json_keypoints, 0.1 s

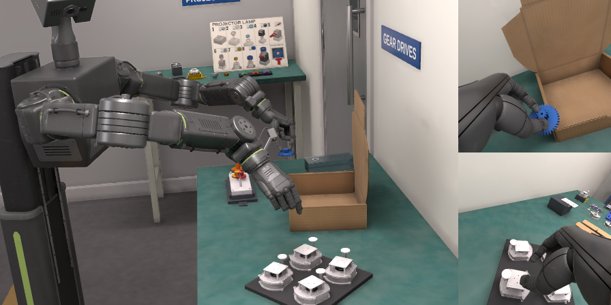R 621 -197 143, 32 22 -92, 59 -81 1, 12, tips 13 22 105, 13 57 106, 6 36 62, -8 34 55, -18 33 50. L 566 212 142, 11 -41 -91, -97 -26 0, 5, tips 14 -27 105, 13 -51 105, 6 -37 57, -8 -35 50, -18 -34 46. Base. Camera 739 -1446 708, -19 93 -32, 98 17 -7
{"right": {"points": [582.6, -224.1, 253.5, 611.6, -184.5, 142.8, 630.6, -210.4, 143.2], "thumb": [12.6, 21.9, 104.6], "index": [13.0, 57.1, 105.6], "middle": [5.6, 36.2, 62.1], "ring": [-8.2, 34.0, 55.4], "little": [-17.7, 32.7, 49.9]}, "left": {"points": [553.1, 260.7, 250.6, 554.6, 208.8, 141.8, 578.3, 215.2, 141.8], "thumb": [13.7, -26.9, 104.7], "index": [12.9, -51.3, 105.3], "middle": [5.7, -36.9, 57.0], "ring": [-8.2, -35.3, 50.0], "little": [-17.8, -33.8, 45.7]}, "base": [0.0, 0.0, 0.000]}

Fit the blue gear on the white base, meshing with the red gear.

{"right": {"points": [583.5, -223.8, 252.9, 612.2, -184.2, 142.2, 631.3, -210.2, 142.6], "thumb": [12.8, 22.4, 104.7], "index": [13.0, 57.3, 105.5], "middle": [5.5, 36.8, 61.5], "ring": [-8.6, 34.0, 54.9], "little": [-17.4, 32.6, 49.9]}, "left": {"points": [554.0, 260.7, 250.2, 557.6, 209.5, 141.3, 576.9, 214.7, 141.3], "thumb": [14.3, -32.6, 103.0], "index": [14.0, -45.7, 104.1], "middle": [5.6, -36.9, 57.1], "ring": [-8.2, -35.3, 49.9], "little": [-18.2, -33.8, 45.5]}, "base": [-52.5, 11.7, 0.001]}
